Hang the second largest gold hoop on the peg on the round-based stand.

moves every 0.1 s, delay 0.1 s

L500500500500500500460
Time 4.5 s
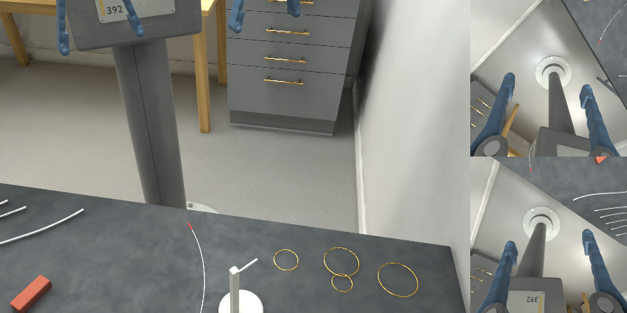C542 R438588430500600500414500449124e361541402 L514587449500600500414500449124e577552494

L504506493499501500460
L509516481497503499460
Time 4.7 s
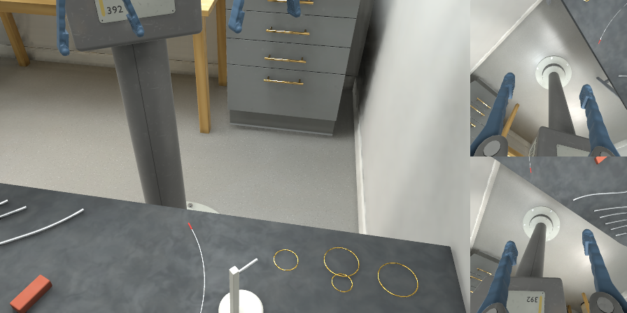C542 R438588430500600500414500449124e361541402 L514587449500600500414500449124e577552494

L516527468495505498500
L520535459494506498460
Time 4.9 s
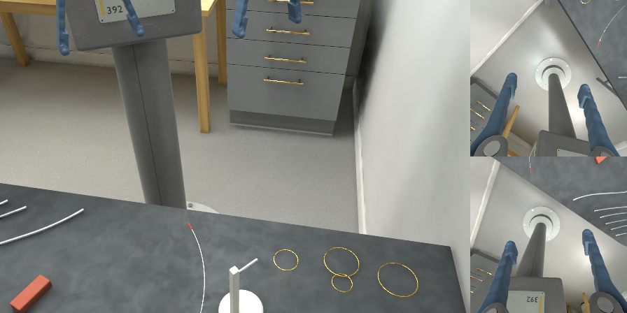C542 R437588430500600500414500449124e361541402 L515590446500600498413499451106e578553494

L522539455493506498460
L523541454493506498460
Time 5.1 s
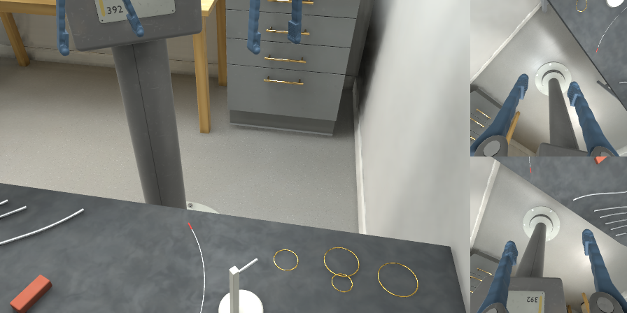C542 R437588430500600500414500449124e361541402 L519596439501600495411499454072e578556494

L523542453493506497473
L523541454493507497500
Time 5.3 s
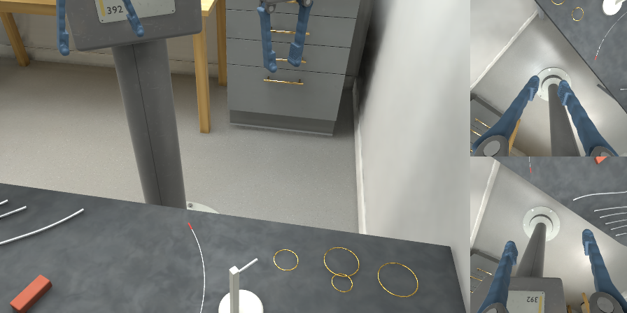C542 R437588430500600500414500449124e361541402 L523603431502600492410498457034e579559493

L523542453493507497500
L523542454492507497500
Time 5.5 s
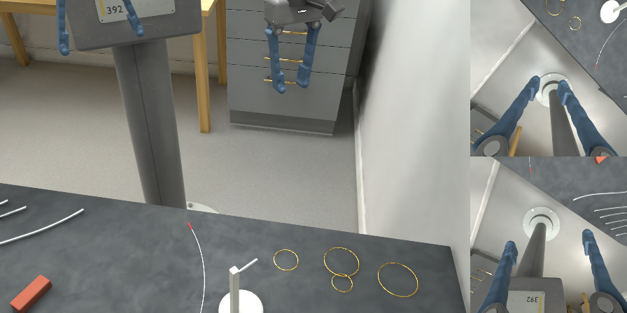C542 R437588430500600500414500449124e361541402 L526610423503599488408498461034e578563492

L523543454492506497500e498527492
L523543454492506498500
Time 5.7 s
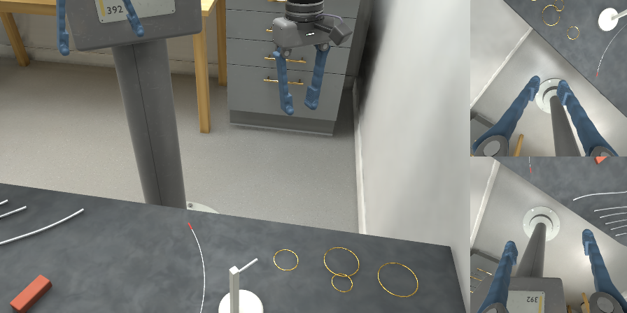C542 R437588430500600500414500449124e361541402 L530617415504599484407498464034e578566490

L523543454493506498500
L522543454493506498500
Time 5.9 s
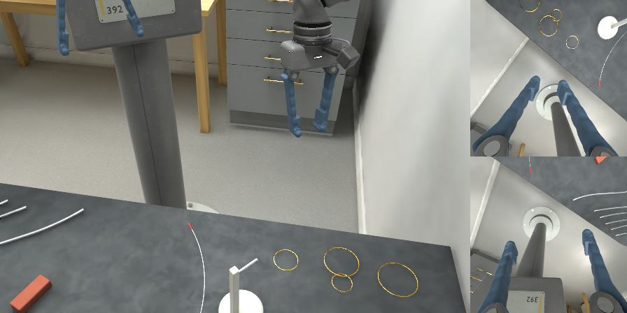C542 R437588430500600500414500449124e361541402 L534625407504598480405498468034e578571489

L521544455493507497500
L521545456492506497500
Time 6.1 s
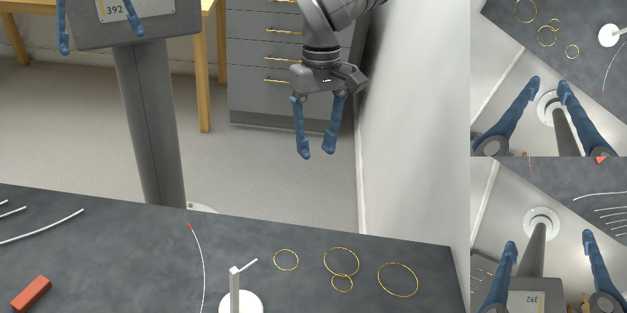C542 R437588430500600500414500449124e361541402 L538632399505597477404498471034e577575487

L521546456492506497500
L521546457492506498500e492520488
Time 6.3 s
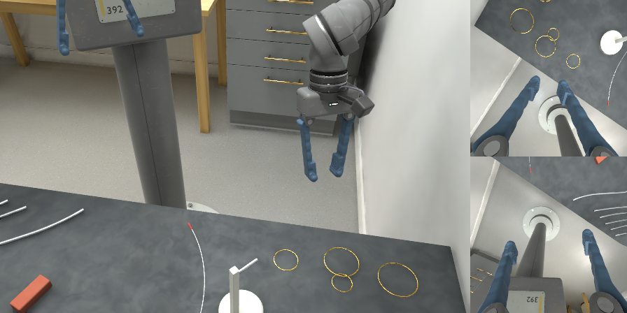C542 R437588430500600500414500449124e361541402 L541640392505596473403498475034e576579484

L520547458492507498500
L520547460492507498500
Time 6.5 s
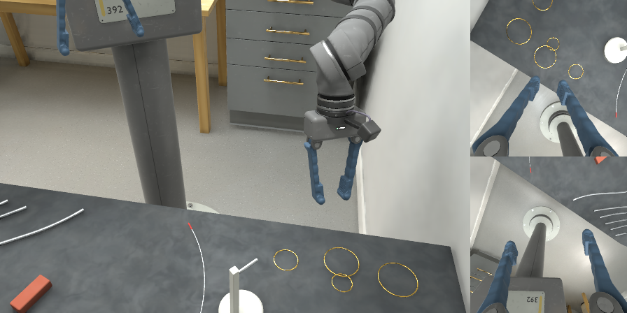C542 R437588430500600500414500449124e361541402 L545648384505595470402498479034e574583482

L517545465493506497500e489521487
L515541470493506497500e490516489
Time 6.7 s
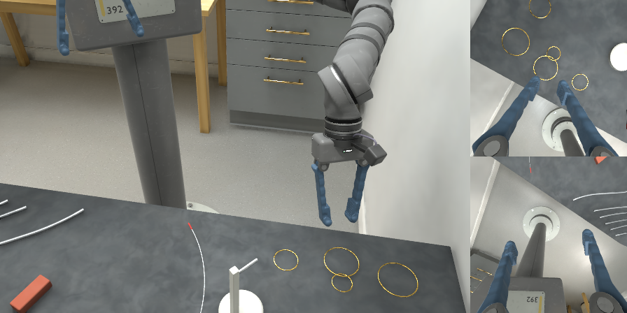C542 R437588430500600500414500449124e361541402 L548656378505594466402499483034e572586480

L509530479494505498500e494511493
L505517488
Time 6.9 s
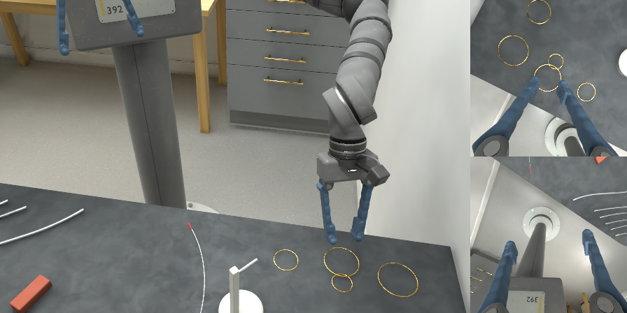C542 R437588430500600500414500449124e361541402 L551663373505593462401500486034e570589477

hold
hold
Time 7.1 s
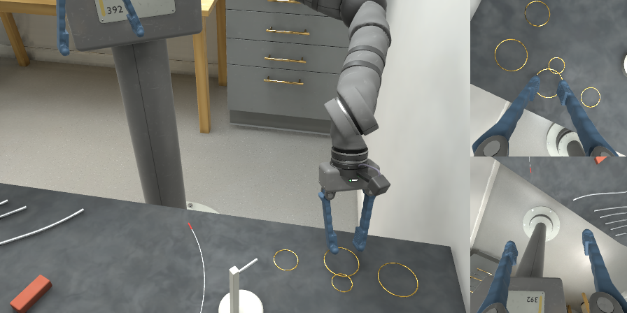C542 R438588430500600500414500449124e361541402 L551666371505592461401500488034e569591476

hold
L500501500
L499508500
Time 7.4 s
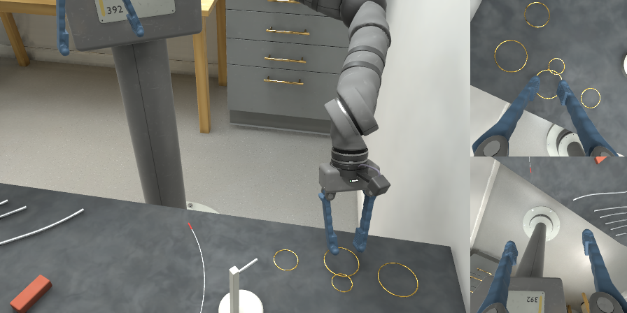C542 R438588430500600500414500449124e361541402 L551666371505592460401500488034e569591477

L499516500
L499521500
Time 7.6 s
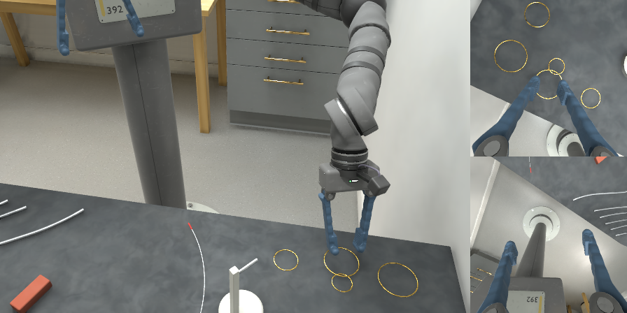C542 R437588430500600500414500449124e361541402 L551666371505591460401500488034e569591477

L499521500
L499517500
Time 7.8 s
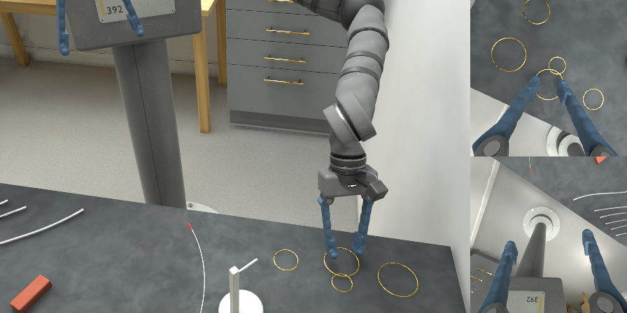C542 R437588430500600500414500449124e361541402 L551670371505592460401500488034e568593476

L499512501499500500505
L500507504499502500500
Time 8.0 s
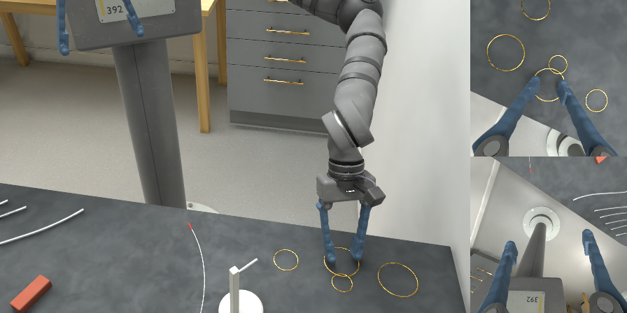C542 R437588430500600500414500449124e361541402 L551673371505592460401500488034e568595476

L500503507500505500500
L500502512500509500500
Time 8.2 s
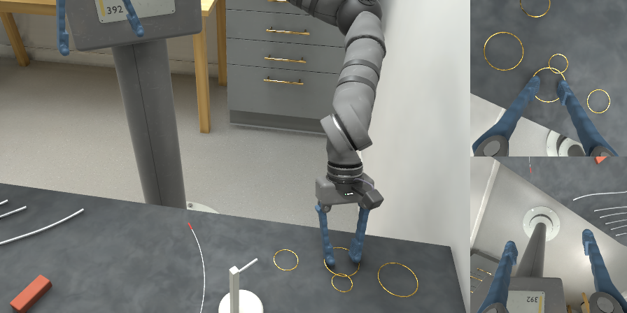C542 R437588430500600500414500449124e361541402 L551674371504591459401500488034e568596477

L500502517501511500500e511489512
L499503520501513500500e513472510
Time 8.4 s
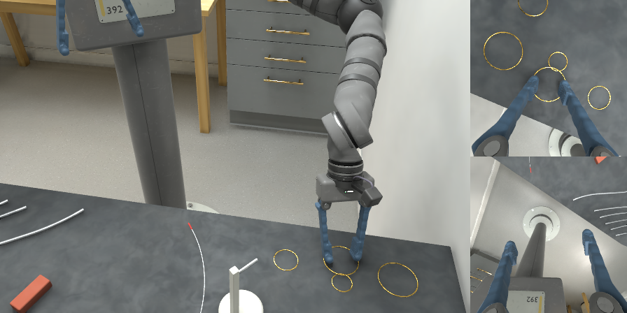C542 R437588430500600500414500449124e361541402 L551674372503591459400500493039e569595478

L498503522501514500500e512455504
L499503522500514500500e508445499
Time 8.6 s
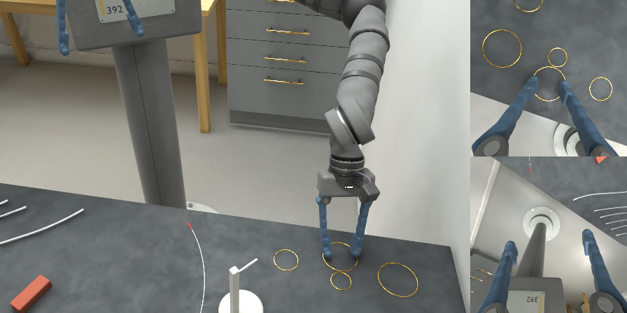C542 R437588430500600500414500449124e361541402 L551674376500591459400500500039e571592480

L500503523501512500500e502438492
L504503523501509500500e498444492
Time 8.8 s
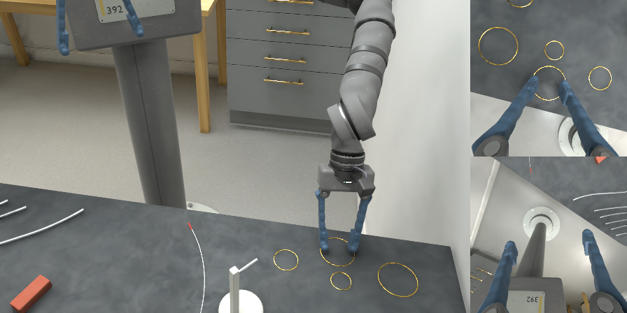C542 R437588430500600500414500449124e361541402 L550674379497591459400500509039e573583480

L505503523501506500500e497456495
L505502521501504500500e500474502
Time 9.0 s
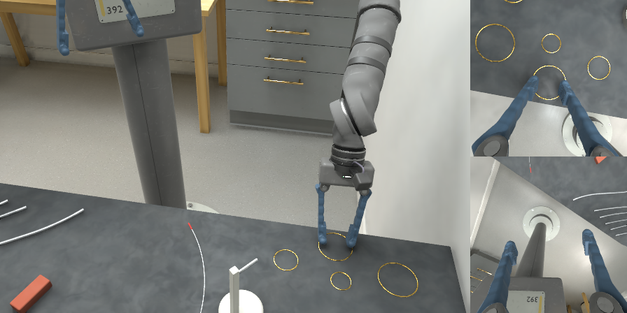C542 R437588430500600500414500449124e361541402 L550674382494591459401501515039e573572479

L503502517501502500494e503489506
L502499511
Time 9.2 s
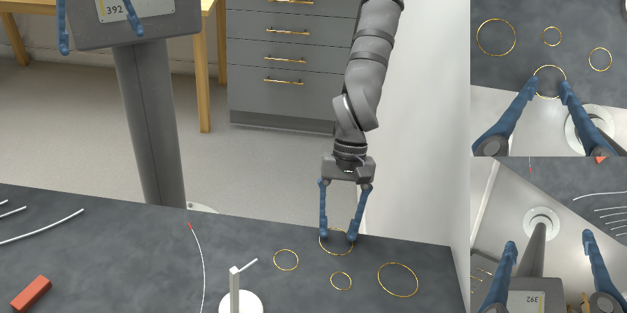C542 R437588430500600500414500449124e361541402 L551674386493591459402501518039e573567479

L501495506
L500493502
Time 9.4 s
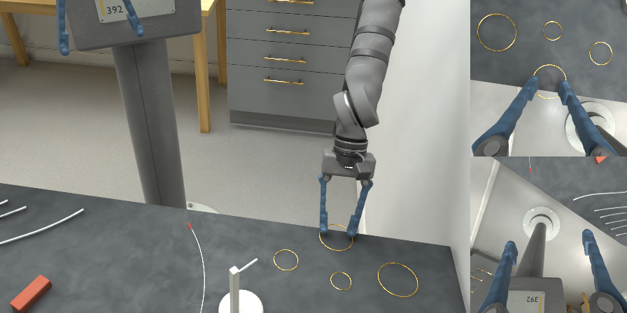C542 R438588430500600500414500449124e361541402 L552674388493591459402501518039e573566481

hold
hold
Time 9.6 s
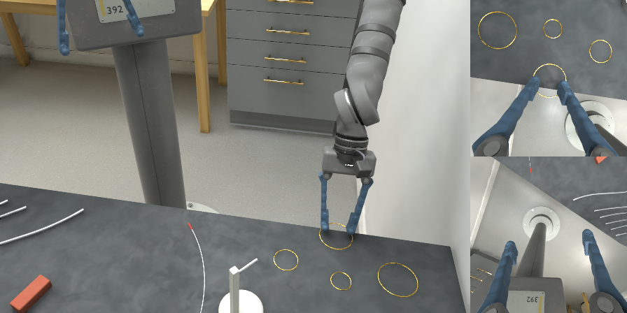C542 R438588430500600500414500449124e361541402 L552673389493591460402500518033e574565481

hold
hold
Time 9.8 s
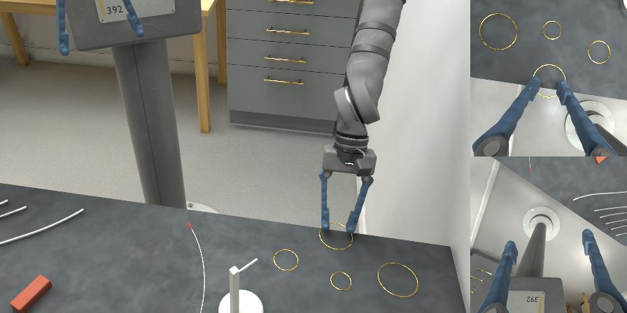C542 R437588430500600500414500449124e361541402 L552672389493591460402500518033e574565481

hold
L503501512495500501480e512510523
L505502523490497504500e521516543
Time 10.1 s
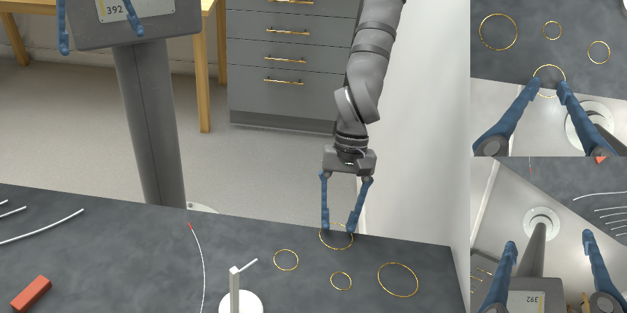C542 R437588430500600500414500449124e361541402 L552672389493591459402501519033e574565481

L505502524492481512500
L502500513497463522500
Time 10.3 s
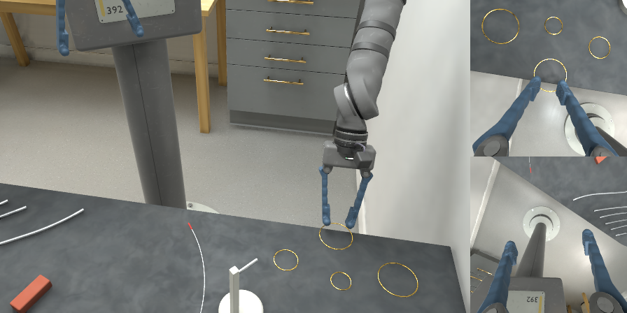C542 R438588430500600500414500449124e361541402 L553673394492588454401499516022e577567487

L499500503503449529500
L500501501506442533500
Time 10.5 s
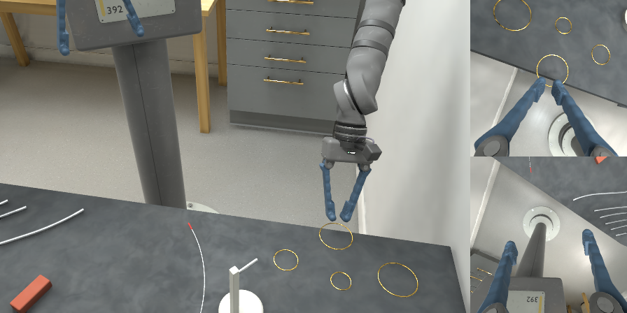C542 R437588430500600500414500449124e361541402 L553673395491587451401486493013e580570494

L500500500506440534500
L500500500506440534500
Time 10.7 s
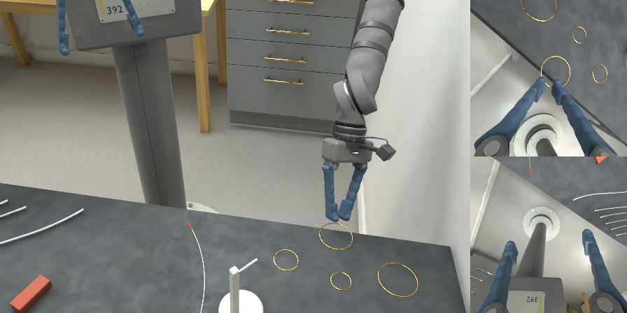C542 R438588430500600500414500449124e361541402 L553673395491587451414468460013e580573496

L500500500505443533500
L500501500505448530500e501511506
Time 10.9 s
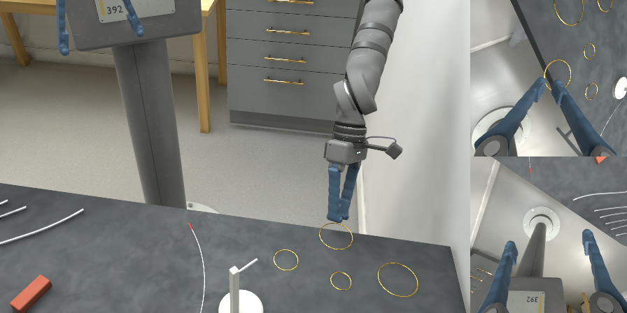C542 R437588430500600500414500449124e361541402 L553673395491587451441456432013e581576497

L500507499504464521500
L500513499
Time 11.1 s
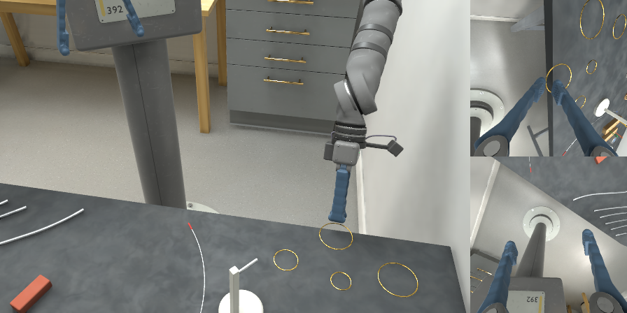C542 R438588430500600500414500449124e361541402 L553673395491587451473450418013e581579499

L500517499
L500517500
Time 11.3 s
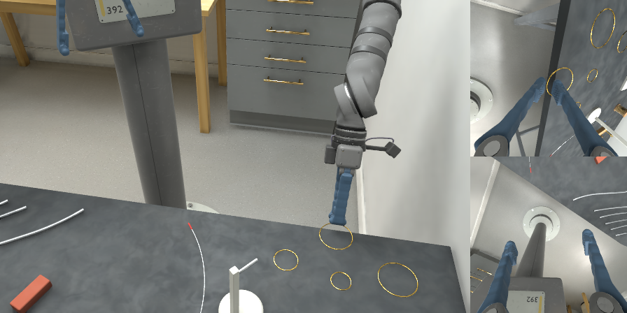C542 R437588430500600500414500449124e361541402 L553675395490587451484450415013e581580498

L500512500
hold
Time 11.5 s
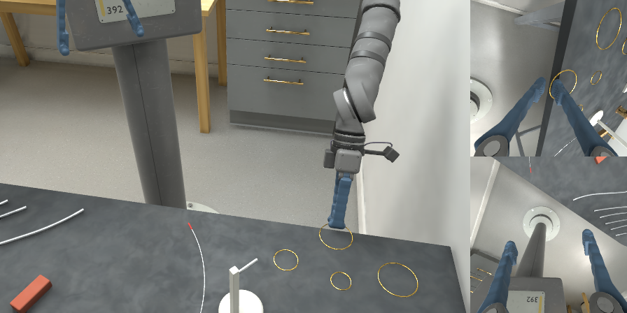C542 R437588430500600500414500449124e361541402 L553678395490587451484450415013e581581497

hold
L500501500500500500487
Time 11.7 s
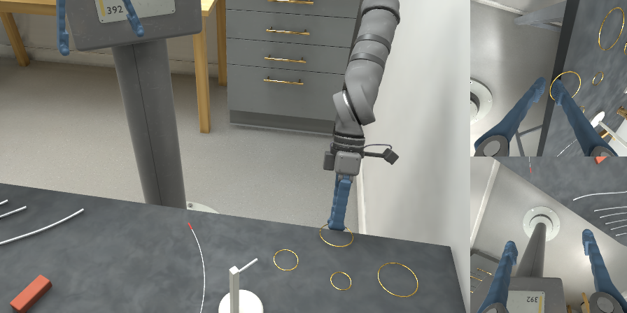C542 R437588430500600500414500449124e361541402 L553679395490587451484450415013e580582497

hold
hold
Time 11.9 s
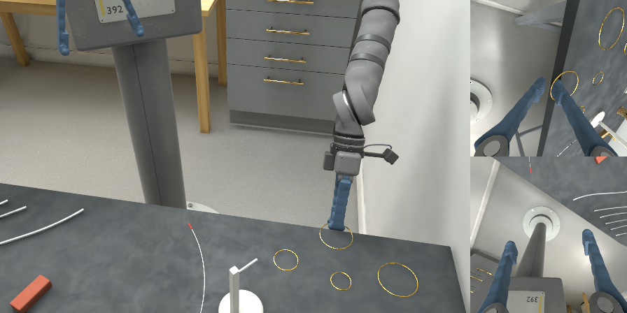C542 R437588430500600500414500449124e361541402 L553679395490587451484450415013e580582497

hold
hold
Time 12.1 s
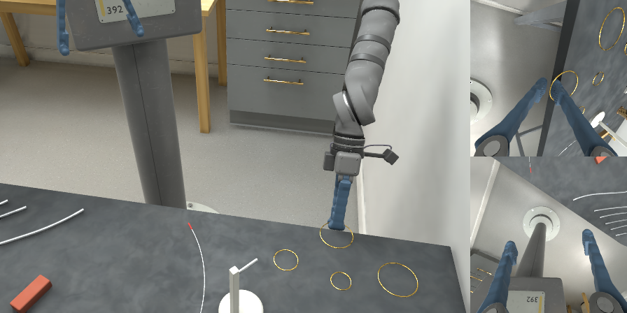C542 R437588430500600500414500449124e361541402 L553679395490587451484450415000e580582497

hold
hold
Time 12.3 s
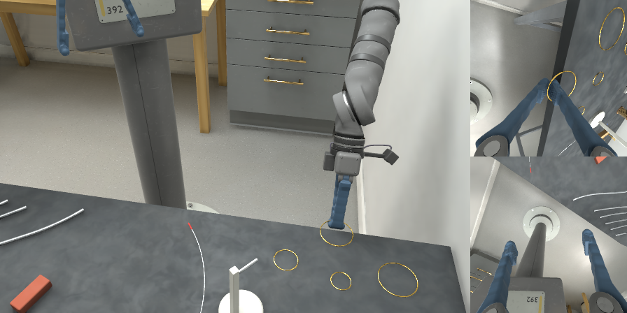C542 R437588430500600500414500449124e361541402 L553679395490587451484450415000e580582497

hold
L498490496501505499500
L496480492502510498500
L490467484502514498500
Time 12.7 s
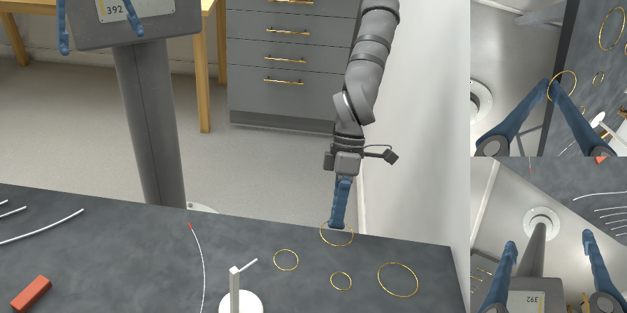C542 R438588430500600500414500449124e361541402 L553679395490587451483450415000e580582497

L485459478503516498500
L477453471503516498500
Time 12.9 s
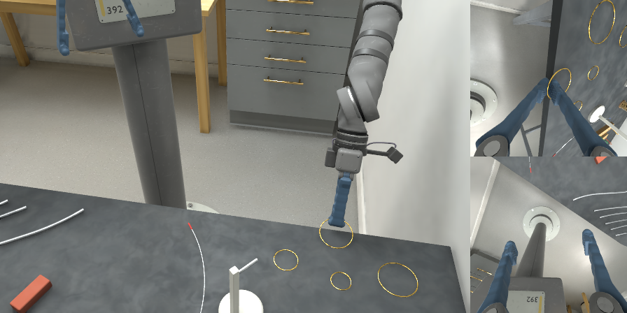C542 R437588430500600500414500449124e361541402 L552674393488588453475452416000e580579495

L471451467504516498500
L465453464504516498500
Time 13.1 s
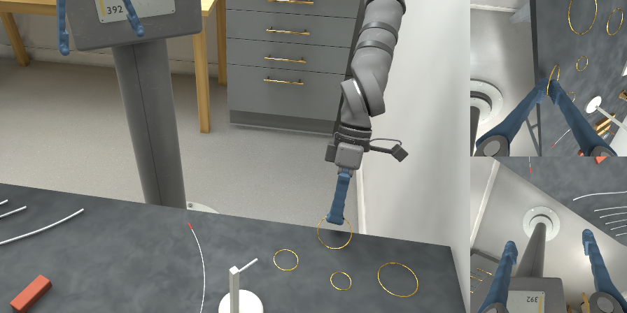C542 R438588430500600500414500449124e361541402 L549666388484588456467453418000e579576491

L462456462504516498500
L458460461503516498500
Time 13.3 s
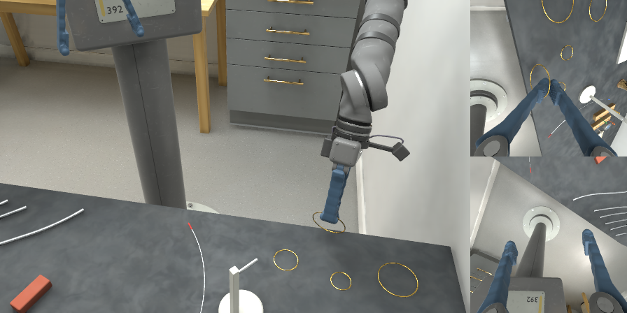C542 R438588430500600500414500449124e361541402 L543658382481590460459456421000e576572485

L456462461503516498500
L454465461503516498500
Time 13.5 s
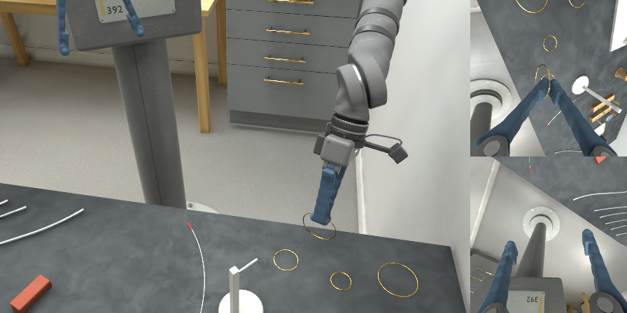C542 R438588430500600500414500449124e361541402 L536651376479591464450458424000e571569477

L453469461503516498500
L453474462503516498500
